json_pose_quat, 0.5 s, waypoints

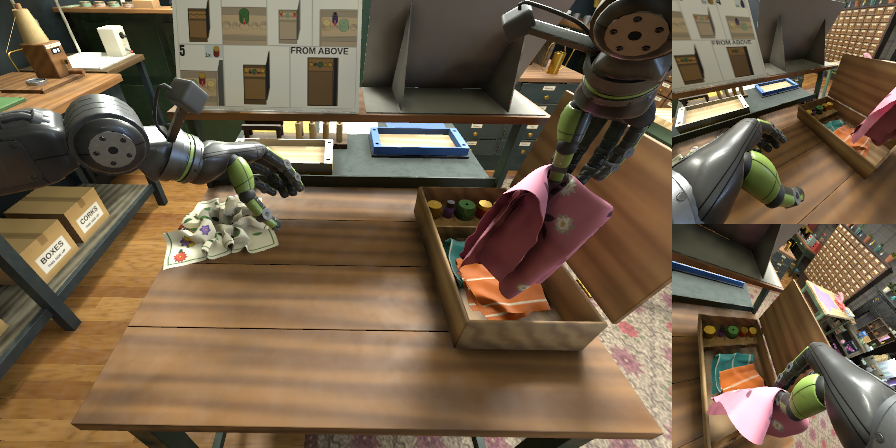R 476 -291 325, 0 0 -100, 70 -71 0, 0, tips 12 33 123, 21 46 124, 7 48 126, -13 47 122, -28 49 109. L 483 88 263, -12 -61 -78, -97 26 -5, 70, tips 15 -4 124, 21 -89 125, 4 -89 125, -13 -90 122, -27 -88 109. Base. Head 0 40. Camera 108 14 539, 76 -1 -65, 0 -100 1
{"right": {"position": [0.476, -0.291, 0.325], "rotation": [0.002, -0.926, -0.378, 0.001], "gripper": 0.000, "thumb": [0.012, 0.033, 0.123], "index": [0.021, 0.046, 0.124], "middle": [0.007, 0.048, 0.126], "ring": [-0.013, 0.047, 0.122], "little": [-0.028, 0.049, 0.109]}, "left": {"position": [0.483, 0.088, 0.263], "rotation": [0.246, 0.569, -0.753, 0.220], "gripper": 0.070, "thumb": [0.015, -0.004, 0.124], "index": [0.021, -0.089, 0.125], "middle": [0.004, -0.089, 0.125], "ring": [-0.013, -0.090, 0.122], "little": [-0.027, -0.088, 0.109]}, "base": [0.000, 0.000, 0.000], "head": [-0.001, 0.699]}

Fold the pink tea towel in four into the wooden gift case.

{"right": {"position": [0.483, -0.276, 0.326], "rotation": [0.000, -0.939, -0.344, -0.002], "thumb": [0.018, 0.060, 0.112], "index": [0.019, 0.032, 0.117], "middle": [0.005, 0.038, 0.121], "ring": [-0.013, 0.046, 0.122]}, "left": {"position": [0.474, -0.009, 0.299], "rotation": [0.293, 0.605, -0.673, 0.308], "middle": [0.004, -0.088, 0.125], "little": [-0.028, -0.092, 0.108]}}
